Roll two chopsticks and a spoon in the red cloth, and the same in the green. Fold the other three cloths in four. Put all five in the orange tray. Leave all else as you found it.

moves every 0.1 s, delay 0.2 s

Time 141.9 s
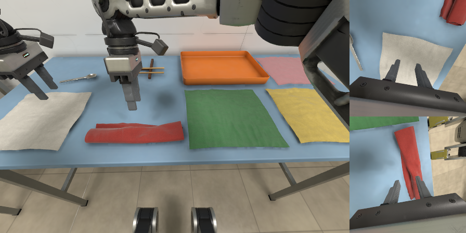C549 R468561317501597474502474403041e532502300 L399563331500600500502500400040e374510264 E500549

B545500500
B541500500
B528500499
B512500499
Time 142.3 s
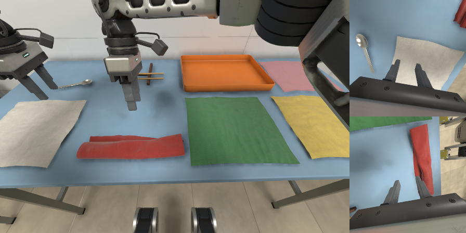C549 R468561317502597474502474403041e532502300 L399563331500600500502500400040e374510263 E500549

hold
hold
hold
hold
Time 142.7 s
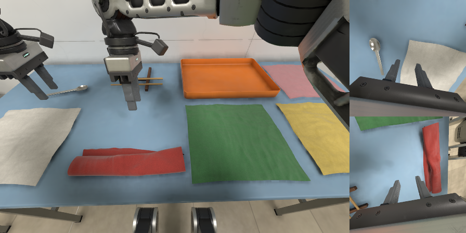C549 R468561317502597474502474404041e532502300 L399563331500600500502500400040e374510264 E500549

hold
R512499500501500500500 L504500503
R526499500502500500497 L509500506500500500504
R540498501504500500500 L515499509
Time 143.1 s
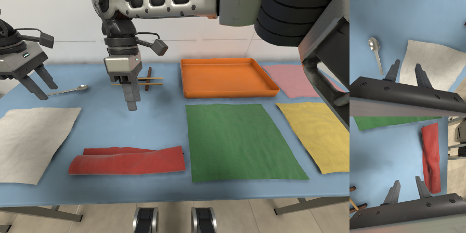C549 R468561317502597474502474403041e532502300 L399563331500600500502500400040e374510264 E500549

R548498500505500500500 L517499511
R551498499505500501500 L519499513
R551498499504500501497 L519499513500500500505
R551499498504500500500e548489488 L519499513
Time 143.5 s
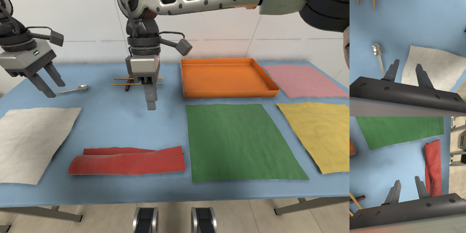C549 R483561317501598479502479402038e548497300 L404563335500600500502500400044e376509268 E500549

R550499498505500499500 L519499512500500500503
R550498498505500500500 L519500512
R550499497505500500497 L519500512501500500503
R549500497504500500500 L519500513
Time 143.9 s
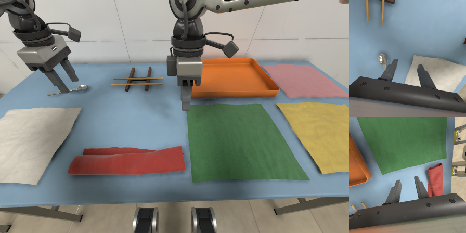C549 R505560316500599487502487401035e570493296 L412562340500600499502499400052e382507275 E500549

R548499497504500500500 L519499513500500500503
R548499496505500499500e540503472 L519500513
R548500496505500499497e538504470 L519500512
R547500496504499500500e536509469 L519500512
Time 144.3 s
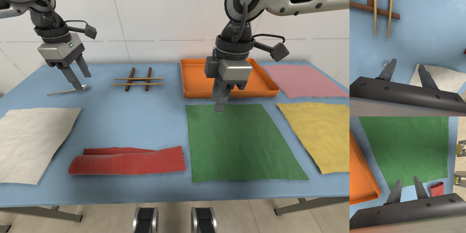C549 R529560314500600495502495400032e594494283 L421562346500600500502500400058e389506283 E500549

R547500496 L520500513
R546500495501500500500 L520502513
R545500494 L519502513
R545501494 L519502513
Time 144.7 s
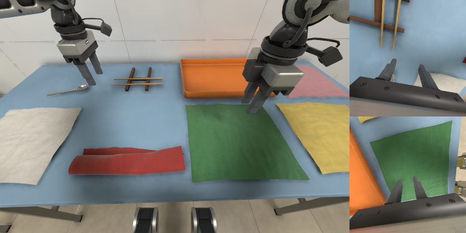C549 R546560313499600500503500400029e606498273 L429562351500600499502499400058e394506288 E500549

R545501494500500499497 L520503512
R545501494 L520505512e520498511
R544501493 L520506513e521500511
R544502493 L520505513
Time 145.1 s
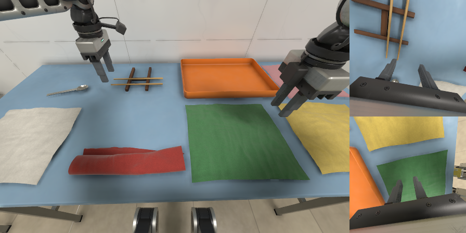C549 R566560310499600500503500400026e617507259 L437563356500600499502499400058e402506294 E500549

R543502493499500499497 L520506513
R543502492 L520507513
R542502492 L520508513
R542503492 L520508513
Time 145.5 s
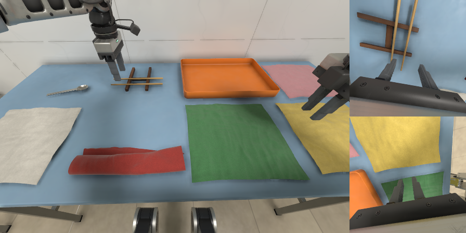C549 R585561307500600500503500400023e623516247 L446566362500600499502499400058e412507299 E500549

R540503491500500500500 L520507512
R532502493 L516506509
R522501495500500500497 L511504507
R511501498500500499497
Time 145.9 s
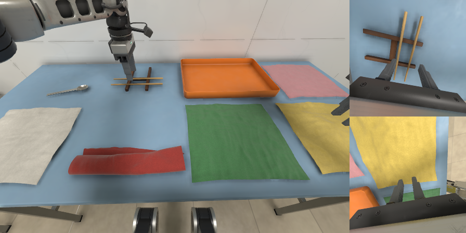C549 R603562303500600500503500400023e625524237 L455569367500600499502499400058e422511303 E500549

L502501501
L500500500
hold
hold
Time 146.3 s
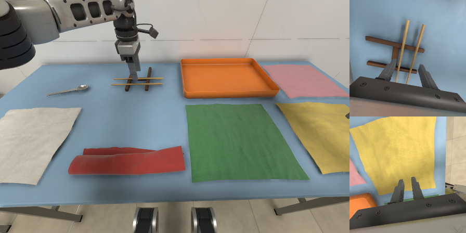C549 R609562302500600500503500400020e625526234 L458570369500600500502500400058e427512304 E500549

hold
L500505501
L500510501
L500516501
L499518501
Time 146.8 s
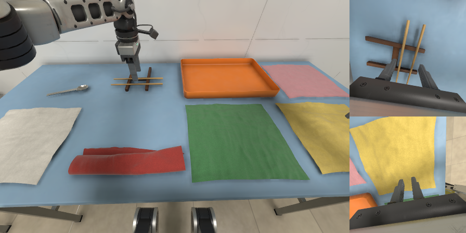C549 R609562302500600500503500400020e625526234 L458571369500600500502500400058e427513304 E500549

L500516501
L500511500
L500505500
hold
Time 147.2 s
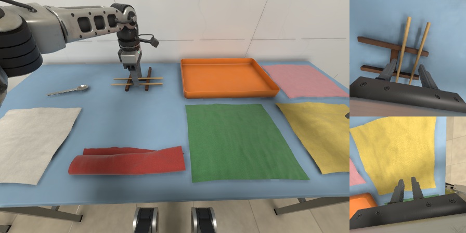C549 R609562302500600500503500400020e625526234 L458579370500600499502500400058e427517305 E500549

hold
L500500500501499500496
hold
L500500500500500500496
L500500500500501500496
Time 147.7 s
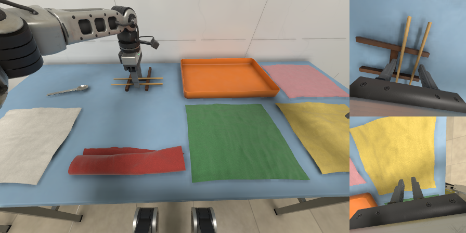C549 R609562302500600500503500400020e625526234 L457579370500600500503500400054e426517305 E500549

L500500500500500500496
L500500500500500500496
L500500500500500500496
L500500500500500500496
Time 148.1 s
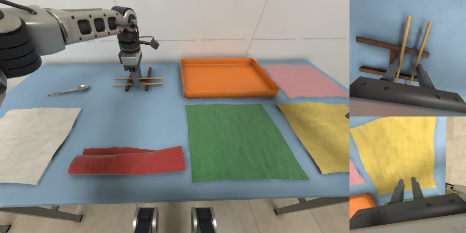C549 R609562302500600500503500400020e625526234 L457579370500600500502500400048e426517305 E500549

L500500500500500500496
L500500500500500500496
L500500500500500500496
L500500500500500500496
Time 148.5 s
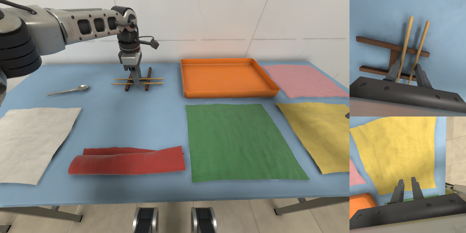C549 R609562302500600500503500400020e625526234 L457579370500600500502500400038e426517305 E500549

L500500500500500500496
L500500500500500500496
L500500500500500500496
L500500500500500500496
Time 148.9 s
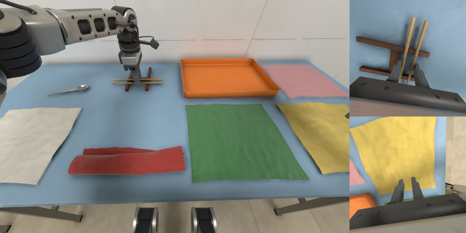C549 R609562302500600500503500400020e625526234 L457579370500600500502500400032e426517305 E500549

L500500500500500500496
L500500500500500500496
L500500500500500500496
L500500500500500500496
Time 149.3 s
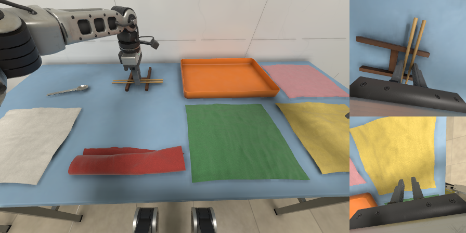C549 R609562302500600500503500400020e625526234 L457579370500600500502500400022e426517305 E500549

L500500500500500500496
L500500500500500500496
L500500500500500500496
L500500500500500500496
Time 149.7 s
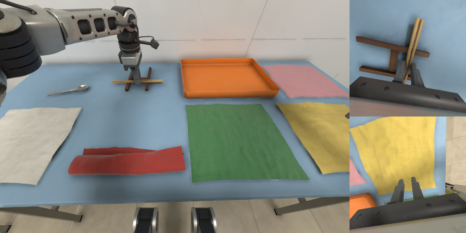C549 R609562302500600500503500400020e625526234 L457579370500600500502500400014e426517305 E500549

hold
L500500500500500500496
hold
hold
hold
L500500500500500500505
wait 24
L500496500
L500491500
L500487499
L500486498
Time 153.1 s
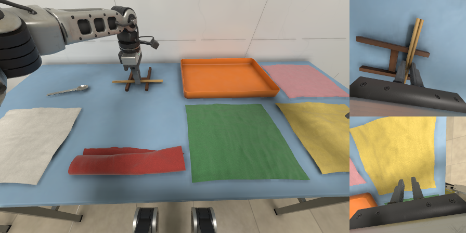C549 R609562302500600500503500400020e625526234 L457579370500600500502500400013e426516305 E500549

L503485495
L507485491
L514485485
L520486479
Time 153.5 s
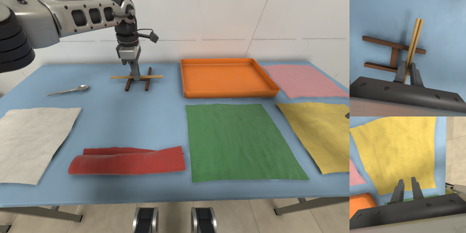C549 R609562302500600500503500400020e625526234 L458572368500600501502501400013e425512304 E500549

L524489475
L527492474
L528496473
L530499472e504490498
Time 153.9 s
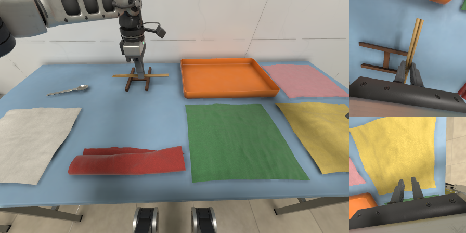C549 R609562302500600500503500400020e625526234 L467567359500600501502501400013e422507302 E500549

L533501470e508490499
L536500469
L538500467
L540501466
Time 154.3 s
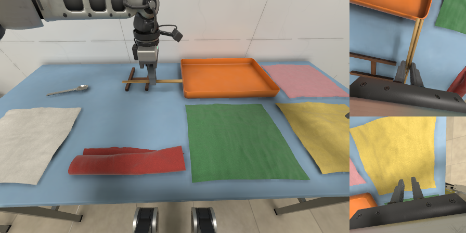C549 R609562302500600500503500400020e625526234 L479566348500600501503501400013e424504301 E500549

R500500499 L543501464
L543501463
L543501464
L543501465
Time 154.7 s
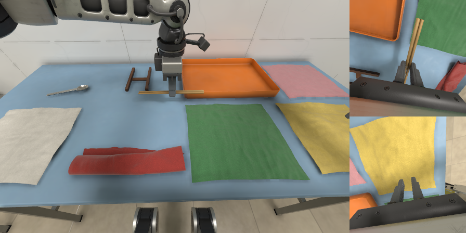C549 R609562302500600500503500400020e625526234 L498566331500600501502501400013e434500302 E500549

L542501465e533495497
L540502466e533495495
L537503468e532497494
L535502470
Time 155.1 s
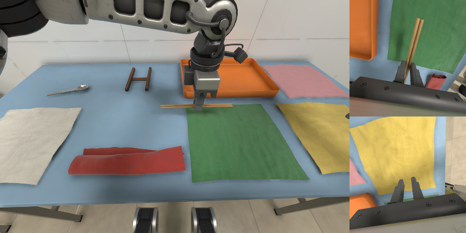C549 R609562302500600500503500400020e625526234 L514567318500600501503501400013e445499301 E500549

L531502473
L527503475
L523506477
L520508479
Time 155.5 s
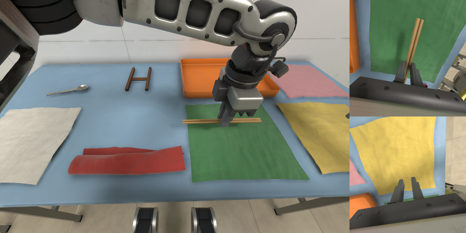C549 R609562302500600500503500400020e625526234 L529568305500600501502501400013e459498298 E500549

L518513481
L516518483
L511519487
L507517491
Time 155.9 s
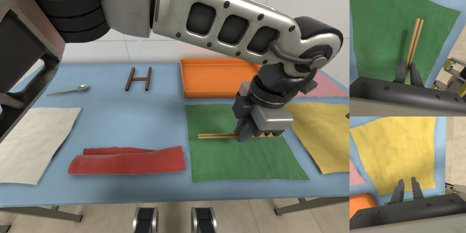C549 R609562302500600500503500400020e625526234 L538571296500600500503500400013e468500296 E500549

L503514495
L501512497
L500508499
L500505500
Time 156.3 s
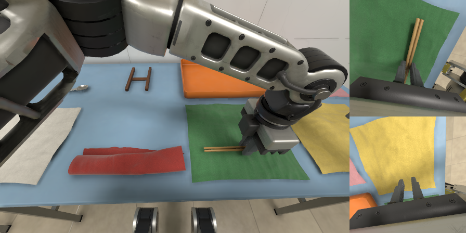C549 R609562302500600500503500400020e625526234 L542579291500600500502500400013e472503295 E500549

hold
hold
L500500500
hold
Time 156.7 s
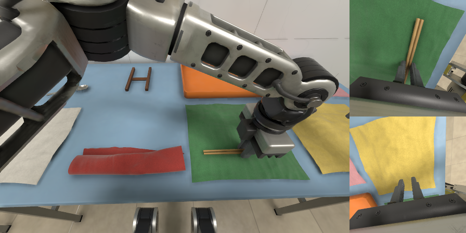C549 R609562302500600500503500400020e625526234 L542581291500600500502500400013e473505295 E500549

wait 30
L500500500500500500510
L500500500500500500507
hold
hold
hold
hold
L500497500
L500494500
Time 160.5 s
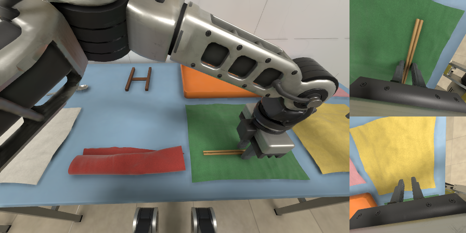C549 R609562302500600500503500400020e625526234 L542581291500600500502500400020e473505295 E500549

L500490500
L500488500
L500490500
L500494500
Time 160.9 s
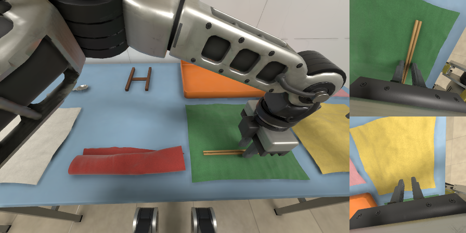C549 R609562302500600500503500400020e625526234 L542578291500600500502500400020e472504295 E500549

L500497500
hold
hold
hold
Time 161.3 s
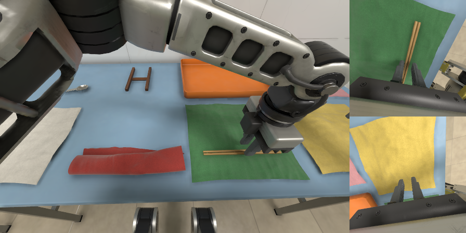C549 R609562302500600500503500400020e625526234 L542576291500600500502500400020e472502295 E500549

L493495505
L485490510
L477484515
L472482518
L468482519
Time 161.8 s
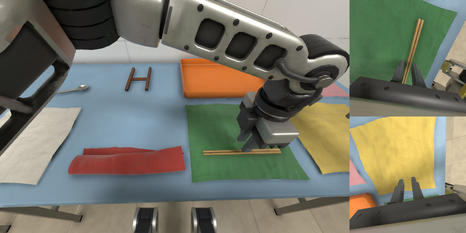C549 R609562302500600500503500400020e625526234 L537573294500600500502500400020e466500297 E500549

L467484519
L466489519
L465493519500499500503e466494503
L462497519e465495502
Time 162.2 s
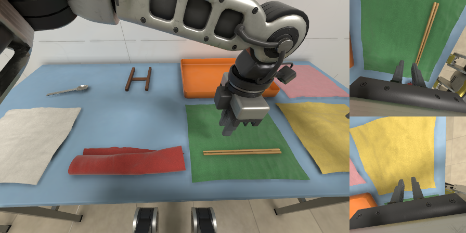C549 R609562302500600500503500400020e625526234 L526566301500600501503501400020e455496299 E500549

L460499519500498500500e464498501
L458501518499497501500e462500499
L457501518499497501500
L455500518500497500500
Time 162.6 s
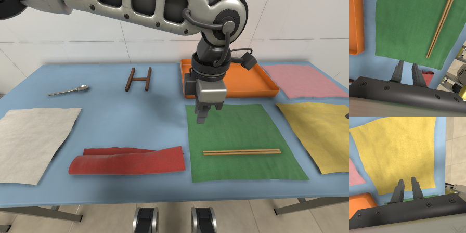C549 R609562302500600500503500400020e625526234 L507565310500600500505500400023e435495300 E500549

L452500518500498500503
L451500517500498500500
L450501517500497501500
L450501518500497501500
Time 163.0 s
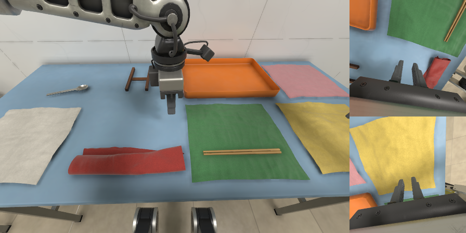C549 R609562302500600500503500400020e625526234 L487565318500600500509500400026e417497297 E500549

L449501518500497500500e465504484
L449500517500497500500
L449500517500498500503
L449500517500498501500
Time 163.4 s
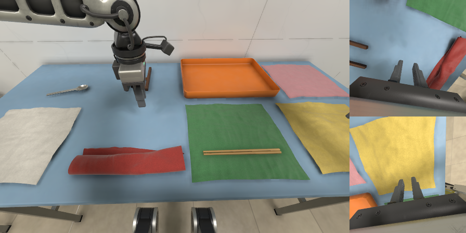C549 R609562302500600500503500400020e625526234 L466565326501600500513500401026e401499290 E500549

L449501517500497501504
L451500517500497500500
L452501517500497500500e483505486
L453501516500497501500
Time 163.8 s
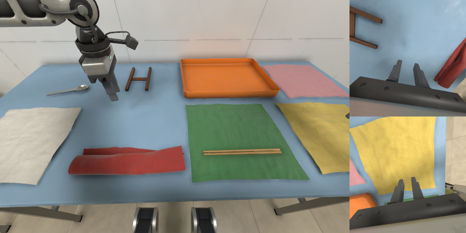C549 R609562302500600500503500400020e625526234 L446565332500600500516500401031e392502285 E500549

L454500516
L456501517500498500500
L458501517500497500503
L461501516501497501500
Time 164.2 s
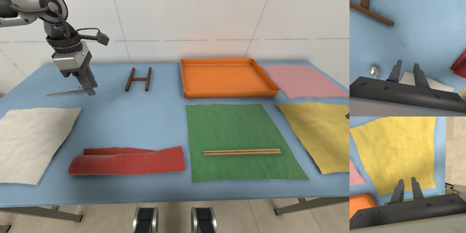C549 R609562302500600500503500400020e625526234 L426565339500600500520500402031e386505279 E500549

L464501516501497501500
L467501516500497500500
L470502516500498500500
L473506516
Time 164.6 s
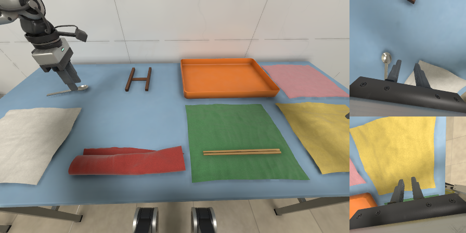C549 R609562302500600500503500400020e625526234 L409566346500600500524500403034e384508278 E500549

L475510516
L477514516
L479516514
L484514511
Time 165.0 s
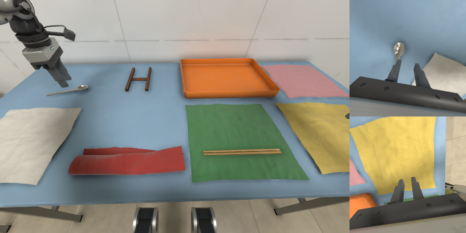C549 R609562302500600500503500400020e625526234 L397568353500600500526500403034e386511282 E500549

L490509508
L495504504
hold
L500500500
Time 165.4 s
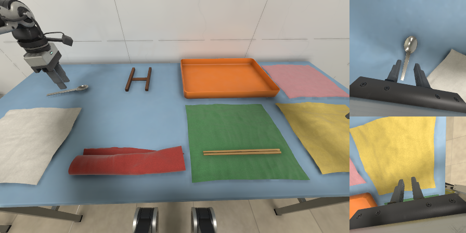C549 R609562302500600500503500400020e625526234 L389574358500600500526500403034e389515286 E500549

hold
L500501500
L499505500
L499509500
L499513500
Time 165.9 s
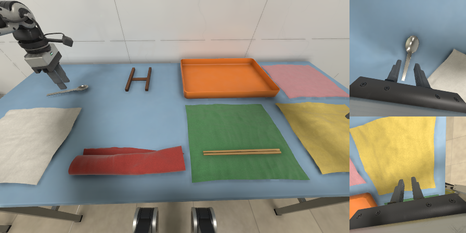C549 R609562302500600500503500400020e625526234 L389574358500600500526500403034e389515286 E500549

L499514500
L499512500
L500509500e501501501
L500505500e501499501
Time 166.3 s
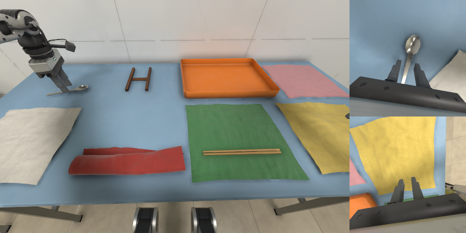C549 R609562302500600500503500400020e625526234 L389579358500600500526500403034e389517286 E500549

L501502500
hold
hold
hold
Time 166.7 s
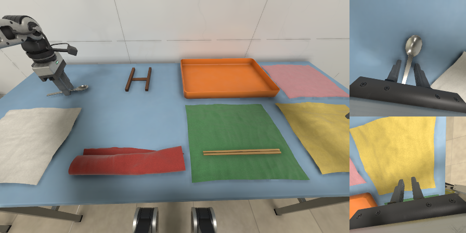C549 R609562302500600500503500400020e625526234 L389582358500600500526500403034e389517286 E500549

L500500500500500500495
hold
hold
L500500500500500500495
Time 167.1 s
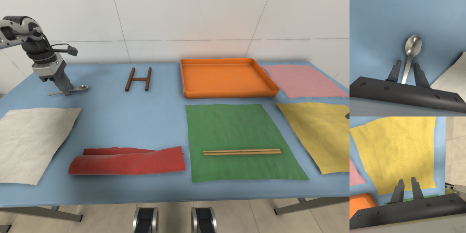C549 R609562302500600500503500400020e625526234 L389582358500600500526500403029e389517286 E500549

hold
L500500500500500500495
hold
L500500500500500500495
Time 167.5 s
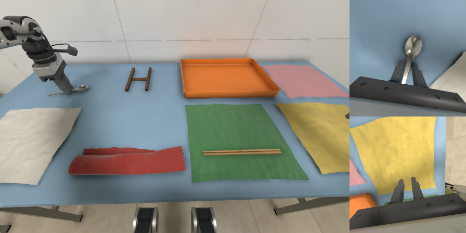C549 R609562302500600500503500400020e625526234 L389582358500600500526500403019e389517286 E500549

hold
L500500500500500500495
hold
L500500500500500500497
